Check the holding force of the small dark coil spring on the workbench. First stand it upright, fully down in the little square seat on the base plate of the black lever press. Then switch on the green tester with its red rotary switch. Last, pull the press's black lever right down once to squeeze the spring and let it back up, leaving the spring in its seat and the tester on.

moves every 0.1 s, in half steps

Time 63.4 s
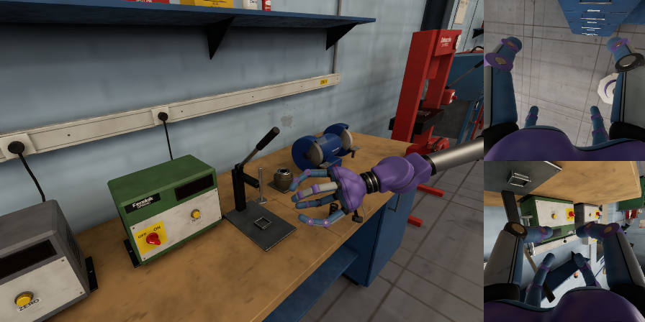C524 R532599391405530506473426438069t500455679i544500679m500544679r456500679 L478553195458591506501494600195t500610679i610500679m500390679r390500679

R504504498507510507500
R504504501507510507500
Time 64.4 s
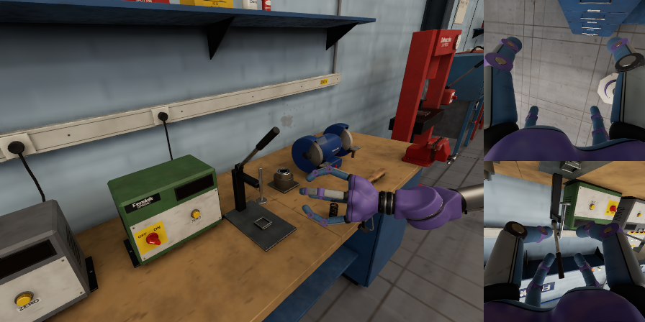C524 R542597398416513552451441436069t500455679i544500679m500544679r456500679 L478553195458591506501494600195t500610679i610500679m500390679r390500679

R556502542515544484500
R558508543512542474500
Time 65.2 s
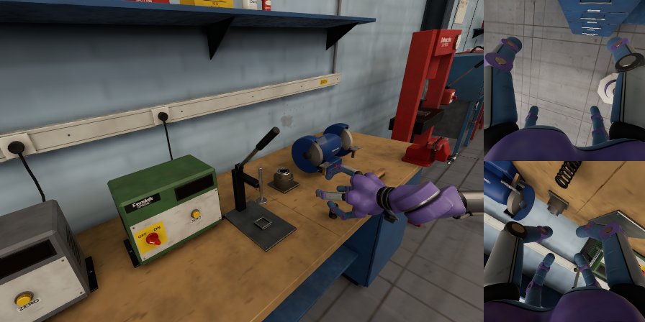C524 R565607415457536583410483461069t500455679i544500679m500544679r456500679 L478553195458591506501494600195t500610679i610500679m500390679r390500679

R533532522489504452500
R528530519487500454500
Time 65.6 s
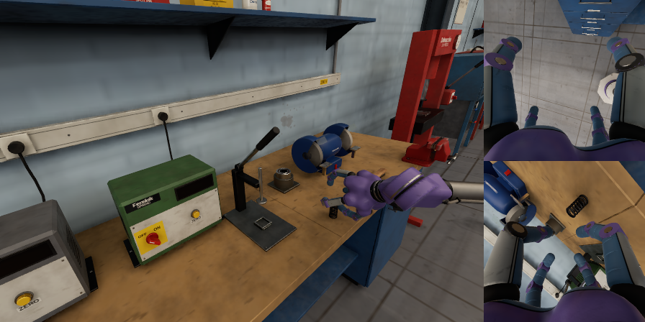C524 R572615418475558577410515460069t500455679i544500679m500544679r456500679 L478553195458591506501494600195t500610679i610500679m500390679r390500679

R520520510482488457500
R518518509480486458500
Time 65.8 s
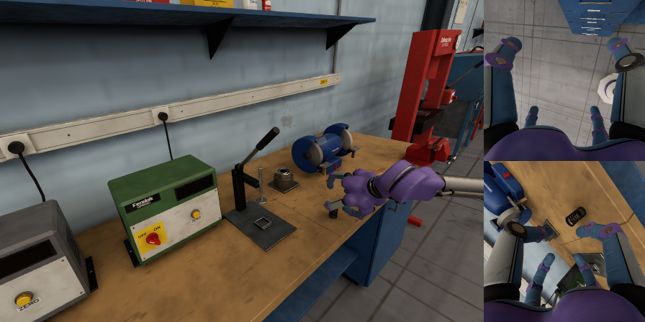C524 R574617419481566572415526454069t500455679i544500679m500544679r456500679 L478553195458591506501494600195t500610679i610500679m500390679r390500679

R513514506479482460500
R509510504478480464500
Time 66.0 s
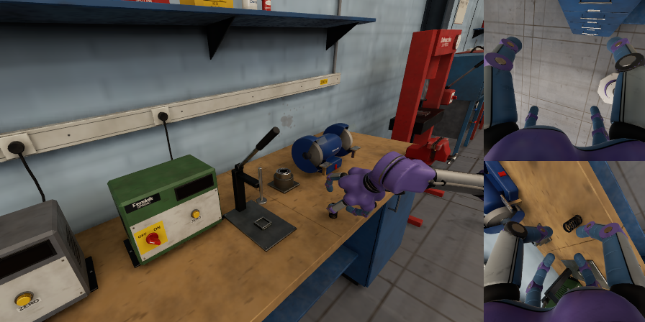C524 R575619420485572567421532448069t500455679i544500679m500544679r456500679 L478553195458591506501494600195t500610679i610500679m500390679r390500679

R509504504479480470500
R506502502482482476500
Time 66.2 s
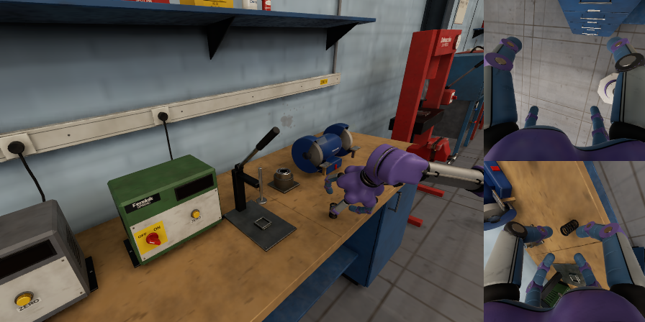C524 R577620420489580559431537438069t500455679i544500679m500544679r456500679 L478553195458591506501494600195t500610679i610500679m500390679r390500679

R504500501488486482500
R503500499490490489500
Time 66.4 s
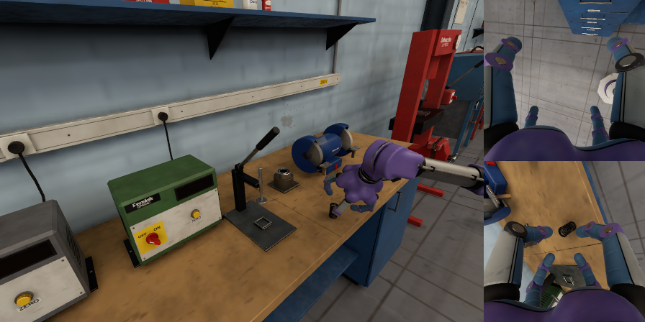C524 R577620419491583555436538433069t500455679i544500679m500544679r456500679 L478553195458591506501494600195t500610679i610500679m500390679r390500679

R500498500494494494500
R502500501496496495500
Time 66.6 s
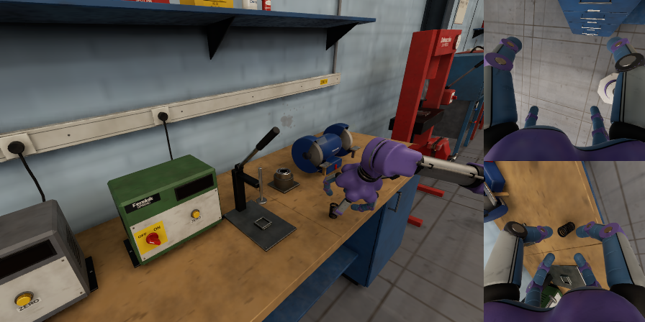C524 R577620419492584553438538431069t500455679i544500679m500544679r456500679 L478553195458591506501494600195t500610679i610500679m500390679r390500679

hold
R500500500
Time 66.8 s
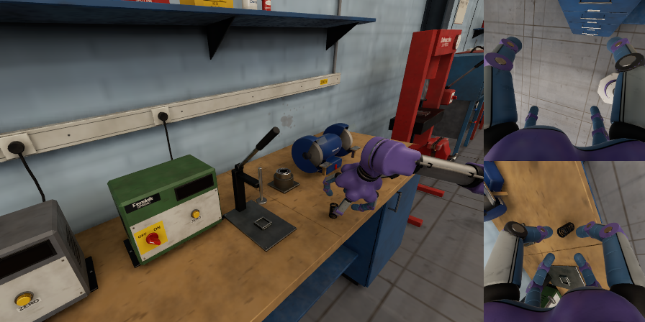C524 R577620419492585552439538430069t500455679i544500679m500544679r456500679 L478553195458591506501494600195t500610679i610500679m500390679r390500679

hold
hold
R499520504
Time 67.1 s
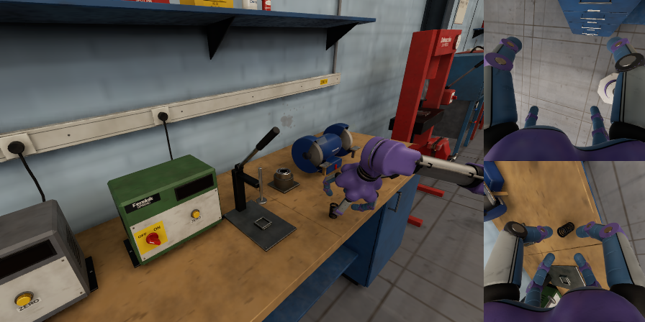C524 R577620419492585553439538430069t500455679i544500679m500544679r456500679 L478553195458591506501494600195t500610679i610500679m500390679r390500679

R496542509i499500500m500499500r501500500
R494558513t500503499i494500498m500495498r506500498
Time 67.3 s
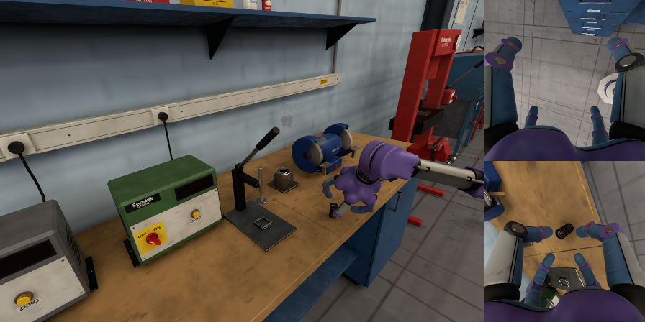C524 R577623420492585552439538430069t500455679i544500679m500544679r456500679 L478553195458591506501494600195t500610679i610500679m500390679r390500679

R496560514t500503500i497500500m500497500r503500500
R497552515t500503500i495500499m500495499r505500499
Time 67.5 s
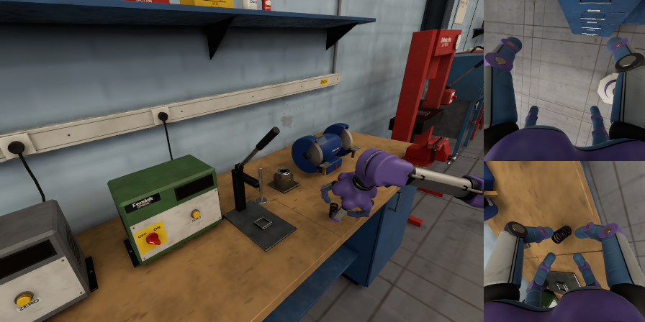C524 R576630422493585552439538430064t500457678i541500678m500541678r459500678 L478553195458591506501494600195t500610679i610500679m500390679r390500679

R497544515t500503501i497500501m500497501r503500501
R498538513t500511500i489500500m500489500r511500500
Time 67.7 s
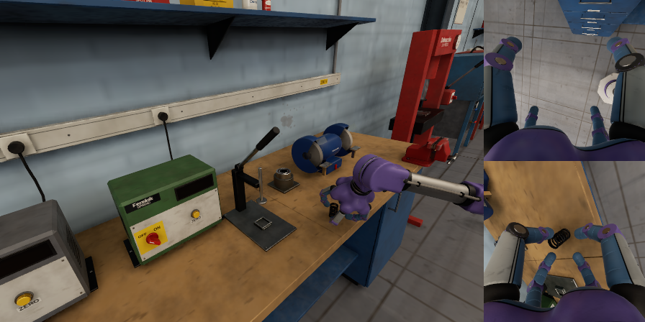C524 R576635424493585552439538430061t500459679i540500678m500540678r460500678 L478553195458591506501494600195t500610679i610500679m500390679r390500679

R498532511t500512500i489500500m500489500r511500500
R500518507t500503500i499500500m500499500r501500500
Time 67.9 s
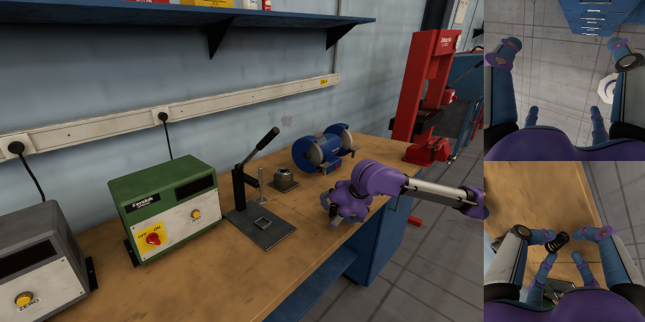C524 R576639425492585552439538430048t500466679i533500679m500533679r466500679 L478553195458591506501494600195t500610679i610500679m500390679r390500679

Rt500503499i495500498m500495498r505500498
Rt500505497i492500496m500492496r510499495
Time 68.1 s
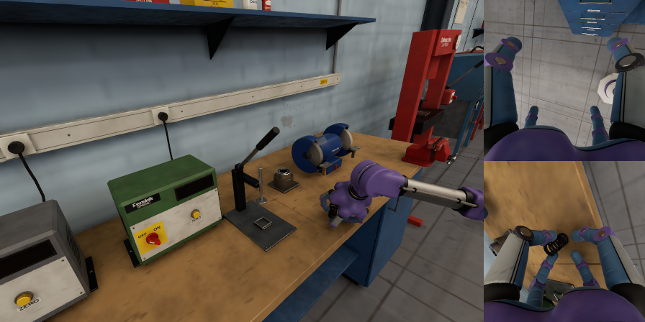C524 R576639425492585553439538430047t500466679i533500678m500533678r466501679 L478553195458591506501494600195t500610679i610500679m500390679r390500679

Rt500508496i488500495m500488495r513499494
R500500500499502502500
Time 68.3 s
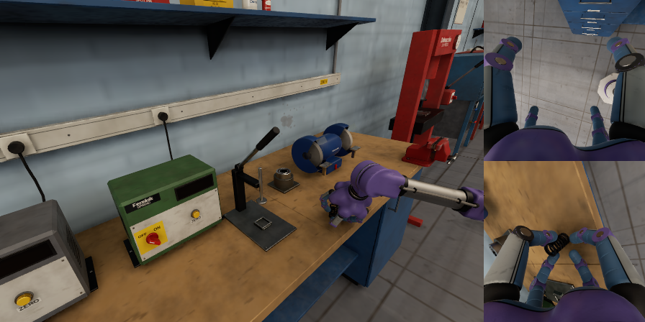C524 R576639425492585553439538430041t500468678i528500676m500528676r469502677 L478553195458591506501494600195t500610679i610500679m500390679r390500679

Rt500508497i494500498m500494498r509496497
R500502500500500500500r508494498
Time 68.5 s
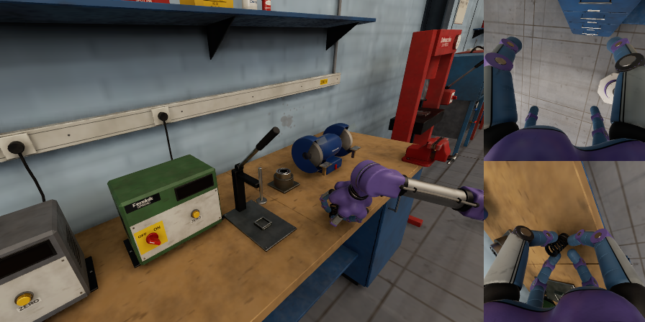C524 R576639425492585552438537431034t500469677i522500674m500522674r472504676 L478553195458591506501494600195t500610679i610500679m500390679r390500679

Rr507493498
hold
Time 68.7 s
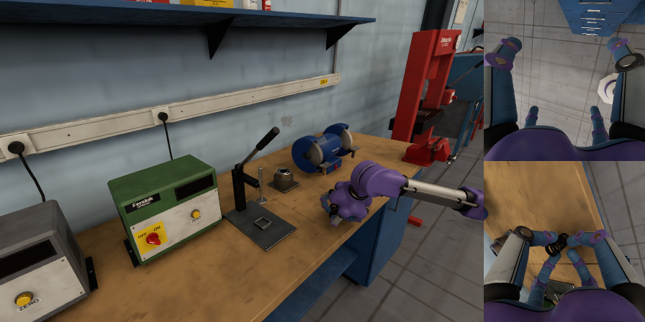C524 R576639425492585553439538430032t500469678i520500674m500520674r472504677 L478553195458591506501494600195t500610679i610500679m500390679r390500679

Rr508492497
hold
hold
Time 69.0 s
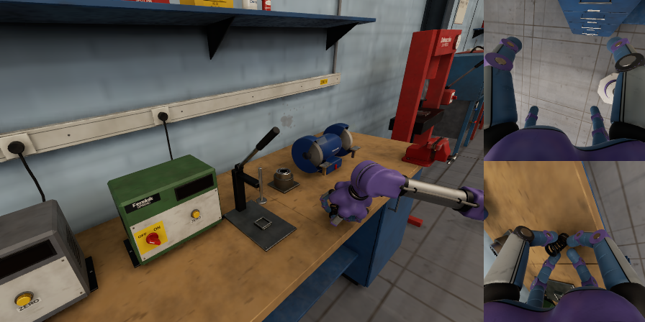C524 R576639425492585553439538430032t500469678i520500673m500520673r472503677 L478553195458591506501494600195t500610679i610500679m500390679r390500679

R500480500
R496460499
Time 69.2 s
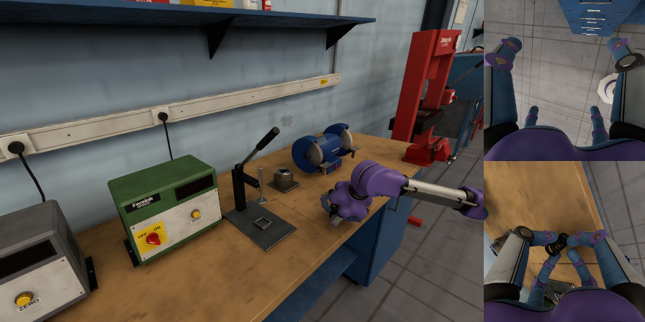C524 R576639425492585553439537430032t500469678i520500673m500520673r472503677 L478553195458591506501494600195t500610679i610500679m500390679r390500679

R479446496500494500500t500508496r507491497
R457448489500490500500
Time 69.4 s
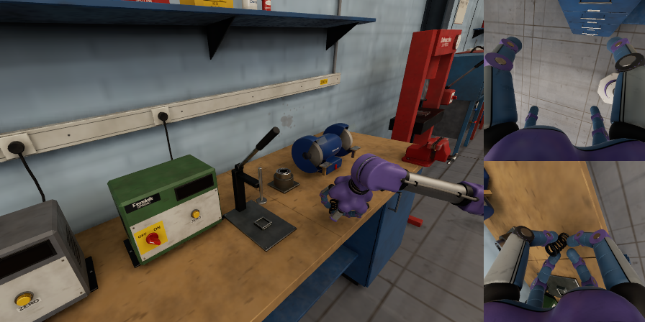C524 R575634425492585552439537430032t500469678i520500673m500520673r472503677 L478553195458591506501494600195t500610679i610500679m500390679r390500679

R433468482500484500500
R414490477500478500500
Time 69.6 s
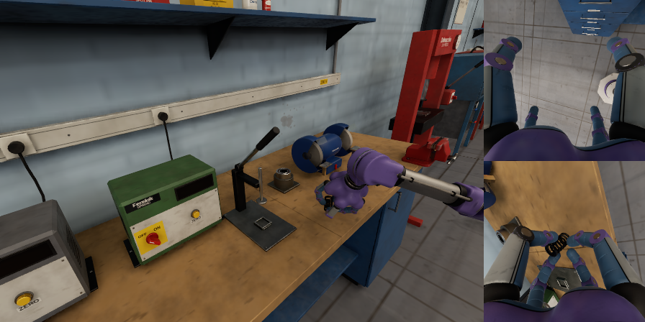C524 R568628423488585552444537426031t500469678i520500673m500520673r471503677 L478553195458591506501494600195t500610679i610500679m500390679r390500679

R408500473500476500500
R406500472502476501500
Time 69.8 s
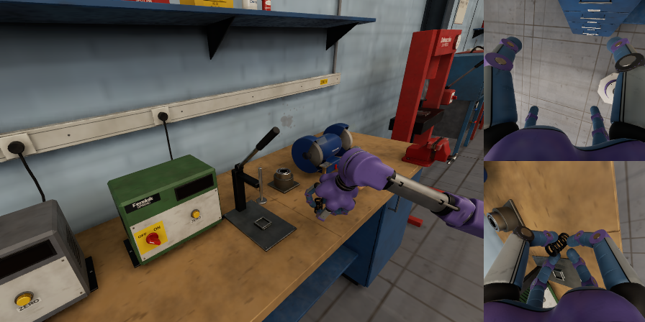C524 R558628420484585550451537421031t500469678i520500673m500520673r471503677 L478553195458591506501494600195t500610679i610500679m500390679r390500679

R405502474503476499500
R405502474502476501500
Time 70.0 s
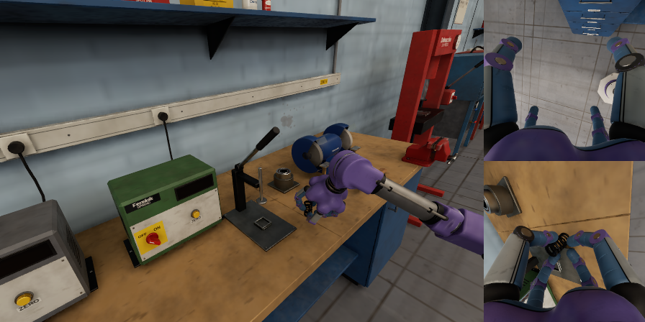C524 R547629417480585549458537417031t500469678i520500673m500520673r471503677 L478553195458591506501494600195t500610679i610500679m500390679r390500679

R405502474502476501500
R409502474502476501500
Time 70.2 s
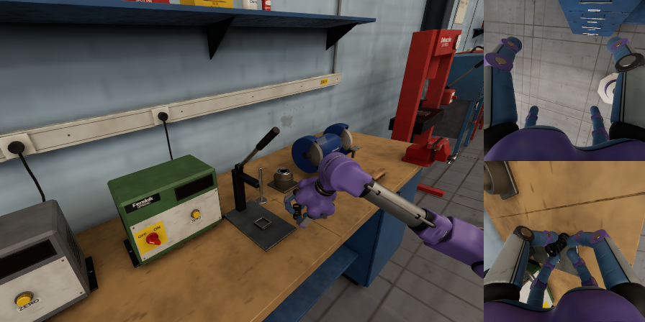C524 R540629415476585547464537415031t500469678i520500673m500520673r471503677 L478553195458591506501494600195t500610679i610500679m500390679r390500679

R411502475500478500500
R417500477502478501500
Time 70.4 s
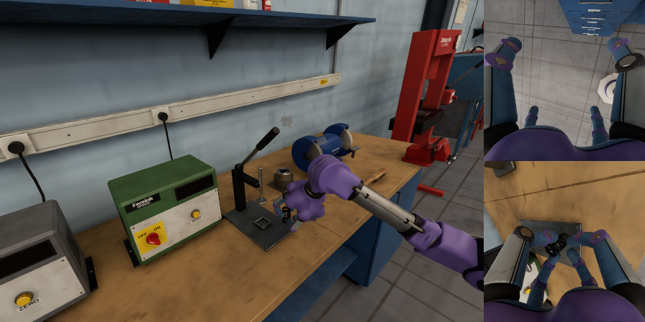C524 R527629412472585544473537411031t500469678i520500673m500520673r471503677 L478553195458591506501494600195t500610679i610500679m500390679r390500679

R435500482502484501500
R457500489502490501500
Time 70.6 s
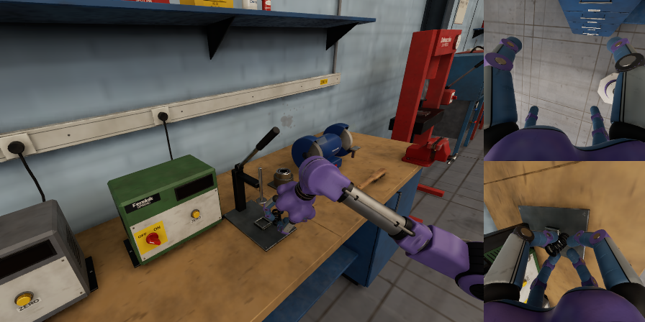C524 R521629410469585543478538410031t500469678i520500673m500520673r471503677 L478553195458591506501494600195t500610679i610500679m500390679r390500679

R477500495499494502500
hold
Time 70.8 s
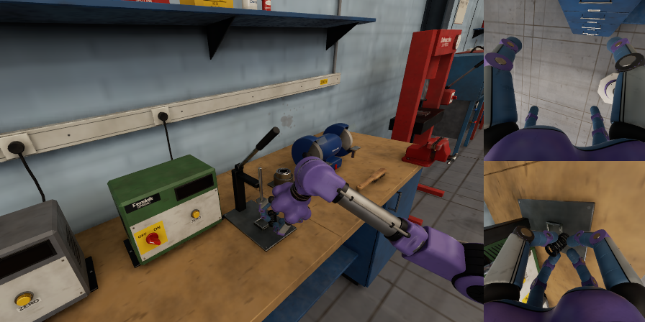C524 R517629409468585542481537409031t500469678i520500673m500520673r471503677 L478553195458591506501494600195t500610679i610500679m500390679r390500679

R498500499
R500500500502500501500
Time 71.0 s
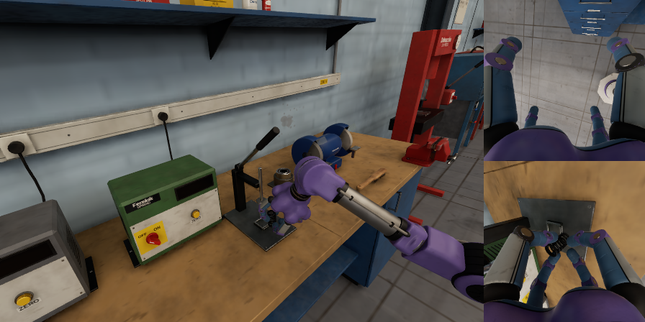C524 R517629409467585541481537409031t500469678i520500673m500520673r471503677 L478553195458591506501494600195t500610679i610500679m500390679r390500679

hold
hold
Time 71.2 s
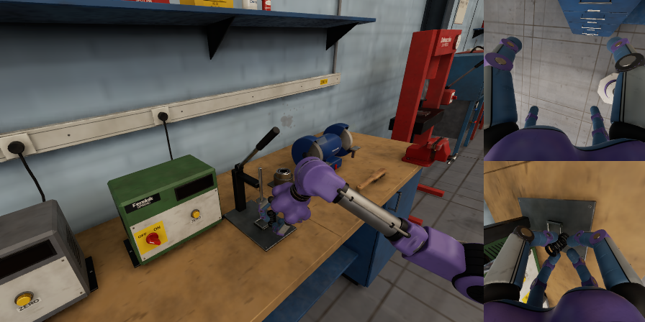C524 R517629409467585542481538409031t500469678i520500673m500520673r471503677 L478553195458591506501494600195t500610679i610500679m500390679r390500679

R490504515
R479510529501500503500
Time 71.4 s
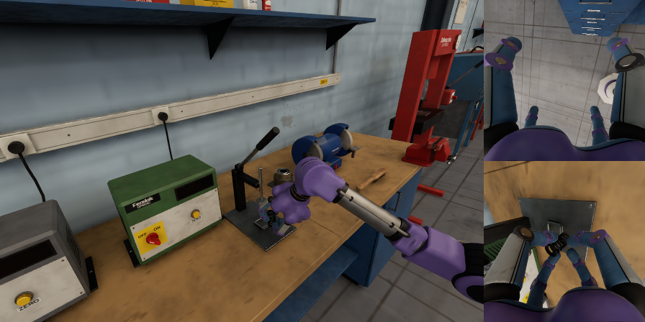C524 R516629409467585542481538409031t500469678i520500673m500520673r471503677 L478553195458591506501494600195t500610679i610500679m500390679r390500679

R470512538502500504500
R470512538502500504500
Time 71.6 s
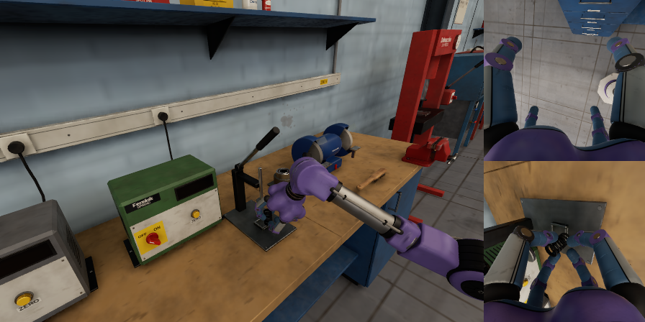C524 R514630413466584542481538409031t500469678i520500673m500520673r471503677 L477553195458591506501494600195t500610679i610500679m500390679r390500679

R476512532502500504500
R485518523
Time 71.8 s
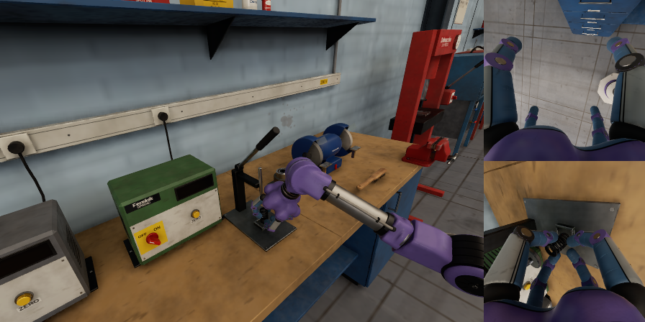C524 R510632417465584542481538410031t500469678i520500673m500520673r471503677 L477553195458591506501494600195t500610679i610500679m500390679r390500679

R492516512
R496514502501500503500
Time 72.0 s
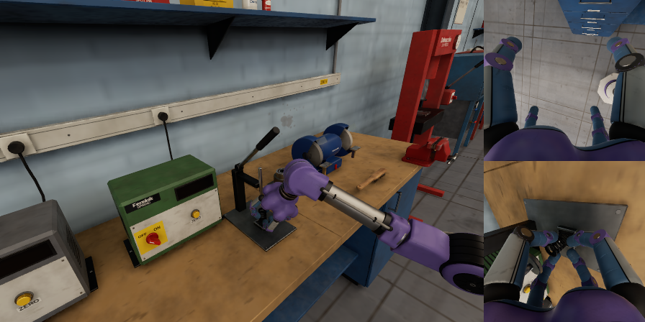C524 R509634419465583543480538410031t500469678i520500673m500520673r471503677 L478553195458591506501494600195t500610679i610500679m500390679r390500679

R498514499
R500512500
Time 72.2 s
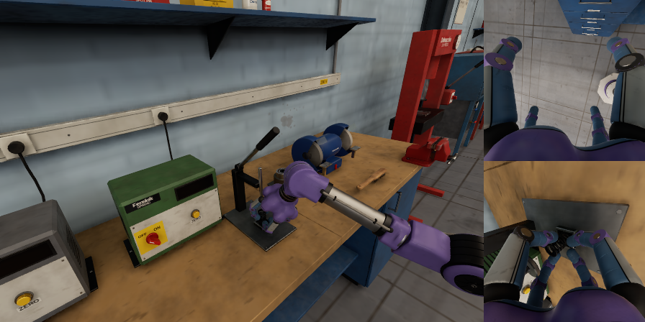C524 R509635419464583543480538410031t500469678i520500673m500520673r471503677 L478553195458591506501494600195t500610679i610500679m500390679r390500679

R500506500
hold
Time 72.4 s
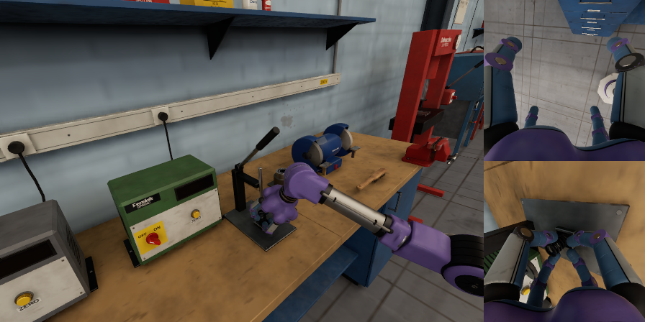C524 R509636419464583543480538410031t500469678i520500673m500520673r471503677 L478553195458591506501494600195t500610679i610500679m500390679r390500679

hold
R500502500
hold
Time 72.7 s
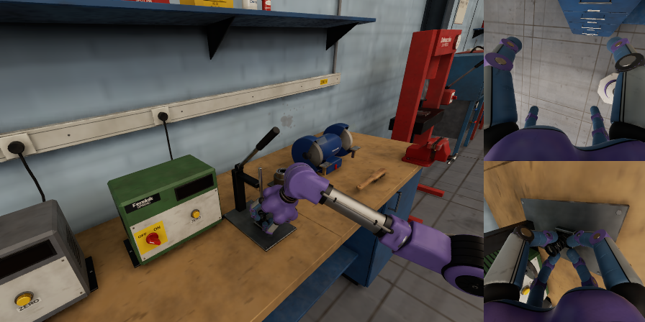C524 R509636419464583543480538410031t500469678i520500673m500520673r471503677 L478553195458591506501494600195t500610679i610500679m500390679r390500679

hold
Rt500504499r504496499
Rt500501500r501500500
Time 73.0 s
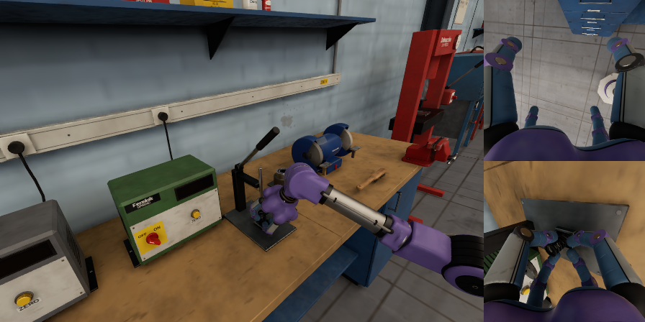C524 R509636419464583543480538410032t500468678i520500673m500520673r470503678 L478553195458591506501494600195t500610679i610500679m500390679r390500679

Rt500498500i502500500m500502500r498500500
Rt500496499i505500500m500505500r496500499
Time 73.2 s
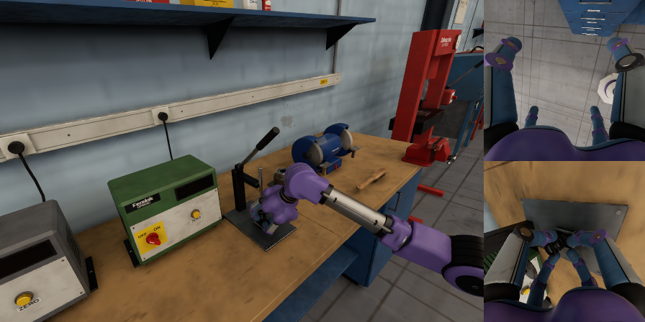C524 R509636419464583543480538410034t500467678i520500673m500521673r469503678 L478553195458591506501494600195t500610679i610500679m500390679r390500679

Rt500493500i512500502m500512502r492498500
R500500500t500492500i514500504m500514504r491497501
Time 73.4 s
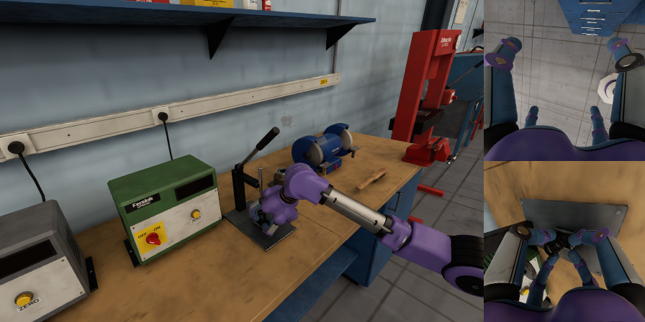C524 R509636419464583543480538410040t500464678i524500674m500524674r467503677 L478553195458591506501494600195t500610679i610500679m500390679r390500679

Rt500496501i513500505m500513505
Ri510500503m500509503r497498501
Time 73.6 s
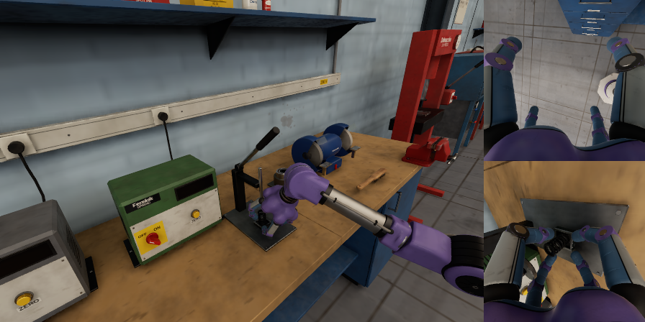C524 R509636419464583543480538410054t500460678i533500677m500533677r461501678 L478553195458591506501494600195t500610679i610500679m500390679r390500679

Ri506500502m500506502
hold
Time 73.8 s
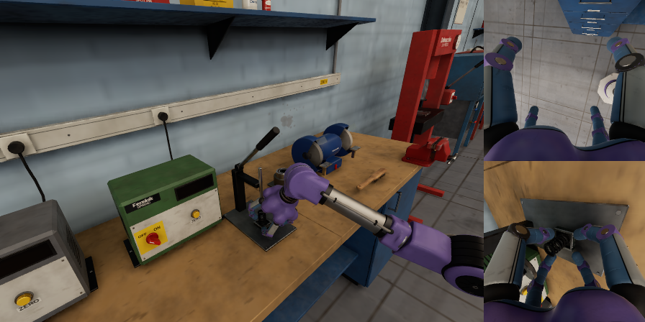C524 R509636419464583543480538410058t500460679i538500678m500538678r460500679 L478553195458591506501494600195t500610679i610500679m500390679r390500679

hold
R513490484i501500500
R524480470t500494500i507500500m500507500r494500500
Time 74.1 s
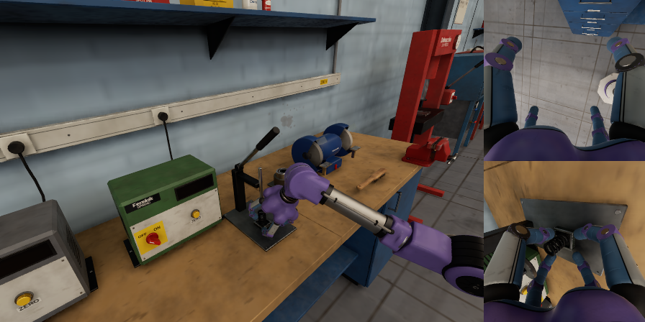C524 R510635418464583543480538410059t500460679i539500679m500539679r460500679 L477553195458591506501494600195t500610679i610500679m500390679r390500679

R532474461496502502500t500482500i519500500m500519500r482500500
R534476460490506505500t500471500i530500500m500530500r471500500
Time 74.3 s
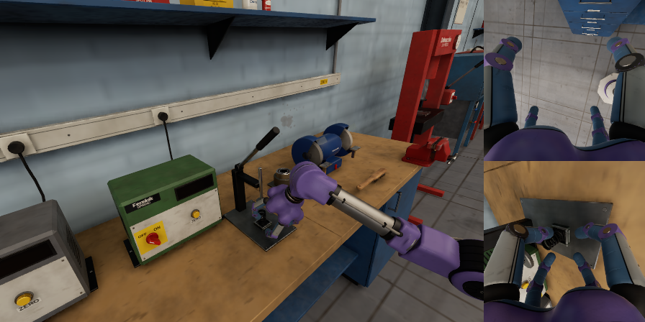C524 R512633415464583543480538410065t500457679i542500679m500542679r458500679 L478553195458591506501494600195t500610679i610500679m500390679r390500679

R532478461481512511500t500466500i535500500m500535500r465500500
R529478464476516515500
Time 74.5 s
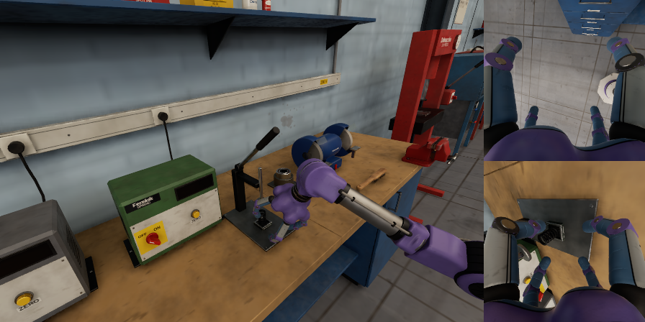C524 R516630409462584539474531409112t500433679i565500679m500565679r435500679 L478553195458591506501494600195t500610679i610500679m500390679r390500679

R523480465472518517500
R511480464469518518500
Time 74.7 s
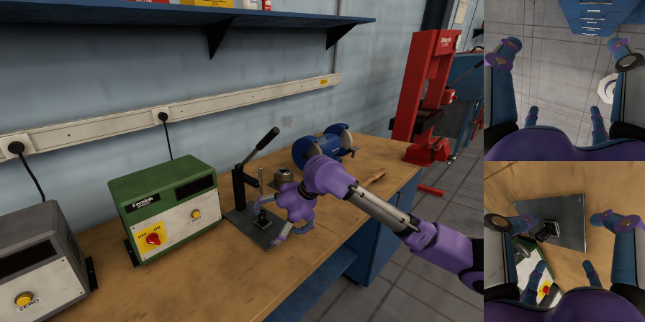C524 R518628406460584536468524408135t500422679i576500679m500577679r424500679 L478553195458591506501494600195t500610679i610500679m500390679r390500679

R494482470469518518500
R474486471469518518500
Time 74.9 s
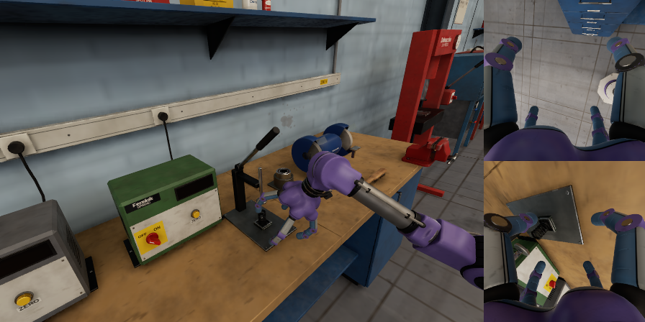C524 R518626402455585528459508409139t500420679i579500679m500579679r421500679 L478553195458591506501494600195t500610679i610500679m500390679r390500679

R458488473469518518500
R447488475471518519500
